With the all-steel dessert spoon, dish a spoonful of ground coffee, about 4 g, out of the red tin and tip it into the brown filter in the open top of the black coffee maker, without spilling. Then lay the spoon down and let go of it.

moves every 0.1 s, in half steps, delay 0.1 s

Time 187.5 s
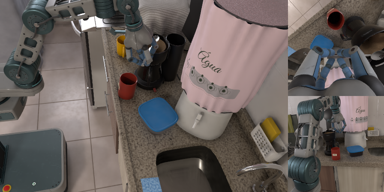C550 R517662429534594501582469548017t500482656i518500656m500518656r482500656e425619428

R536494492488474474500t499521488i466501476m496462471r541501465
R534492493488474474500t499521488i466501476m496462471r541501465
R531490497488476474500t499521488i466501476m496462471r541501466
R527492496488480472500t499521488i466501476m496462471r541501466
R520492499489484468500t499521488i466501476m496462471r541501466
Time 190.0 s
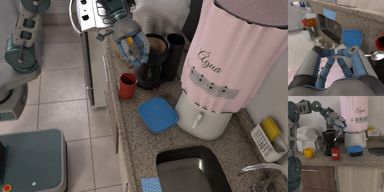C550 R510655419547562438542546578017t500482656i518500656m500518656r482500656e416620458

R503536521478502511500t499521488i466501476m495462471r541501466
R502524514485500508500t499521488i466501476m495462471r541501466
R503514509491500505500t499521488i466501476m495462471r541501466
R502508502t499521488i466501476m495462471r541501466
Rt499521488i466501476m495462471r541501466
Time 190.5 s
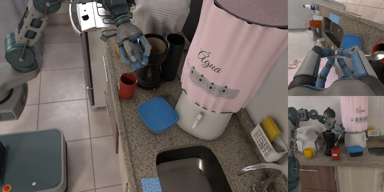C550 R511661422543557430539558571017t500482656i518500656m500518656r482500656e421624464

Rt499521488i466501476m495462471r541501466
Rt499521488i466501476m495462471r541501466
Rt499521488i466501476m495462471r541501466
R497502506494500497500t499521488i466501476m495462471r541501466
R494508513489502494500t499521488i466501476m495462471r541501466
R490514525481504491500t499521488i466501476m495462471r541501466
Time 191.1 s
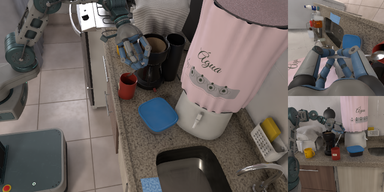C550 R510662423544553428541560569017t500482656i518500656m500518656r482500656e420624465

R487522532476504488500t499521488i466501476m495462471r541501466
R482530534472502485500t499521488i466501476m495462471r541501466
R479536531470500483500t499521488i466501476m495462471r541501466
R479540529472500483500t499521488i466501476m495462471r541501466
R481544527472500483500t499521488i466501476m495462471r541501466e508542552
